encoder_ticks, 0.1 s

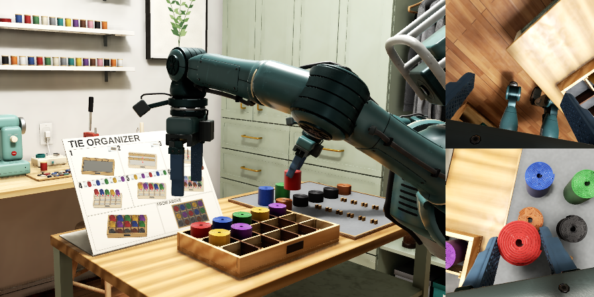R joints 70 100 -57 119 -94 79 32, 386 -473 137, 41 -9 -91, -21 -98 0, 50. L joints 125 27 -112 68 -60 97 -142, 533 182 242, 0 0 -100, 0 -100 0, 110. Torso joints 269. Base. Camera 289 1025 443, 21 -97 -16, -98 -21 2
2850,3189,1402,3397,984,2952,2412,50,3470,2350,776,2827,1369,3154,432,110,269,0,0,2048

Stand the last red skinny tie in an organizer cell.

2844,3102,1436,3439,955,2999,2479,45,3470,2350,776,2827,1369,3153,432,110,269,0,0,2048
